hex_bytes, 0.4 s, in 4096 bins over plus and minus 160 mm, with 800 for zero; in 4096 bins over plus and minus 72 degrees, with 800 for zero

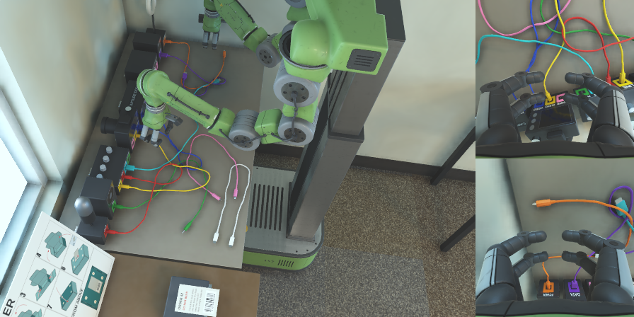R -11 1263 1421, 0 100 0, -11 0 -99, 20, tips 18 -18 131, 18 18 131, -18 18 130, -18 -18 130. L -171 1228 912, -1 100 -1, -44 -1 -90, 28, tips 18 21 131, 18 -22 131, -18 -22 131, -18 22 130. Base. Camera 1337, 6 82 56, 100 -8 0

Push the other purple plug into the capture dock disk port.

8047FC800800800800D5C8008008008008008008008008008008008007892B686D8057FDA75D098008067F480084B7EE8008497EE8007BE7EE800800800
